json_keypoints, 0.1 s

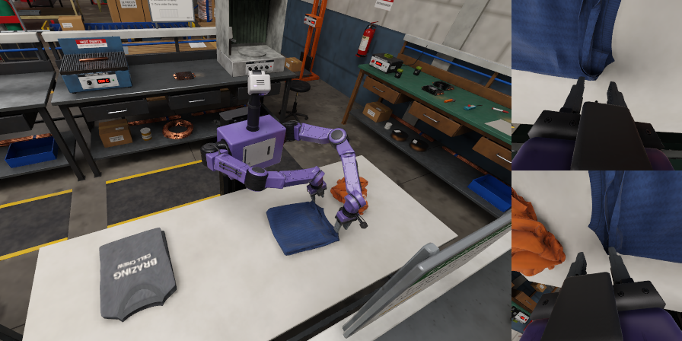R 400 242 902, 3 35 -94, -16 -92 -35, 44. L 615 206 903, 0 0 -100, 20 98 0, 44. Base. Camera 961 -595 1909, -61 43 -67, 52 85 7
{"right": {"points": [396.5, 200.4, 1014.3, 405.3, 271.6, 912.9, 395.3, 212.7, 890.7]}, "left": {"points": [615.1, 205.3, 1023.0, 621.7, 237.1, 903.2, 608.8, 174.4, 902.9]}, "base": [0.0, 0.0, 0.000]}

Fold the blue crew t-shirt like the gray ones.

{"right": {"points": [400.0, 192.7, 1014.1, 409.9, 263.7, 912.7, 399.0, 204.9, 890.5]}, "left": {"points": [619.4, 193.5, 1022.8, 626.4, 225.2, 902.9, 612.6, 162.7, 902.7]}, "base": [0.0, 0.0, 0.026]}
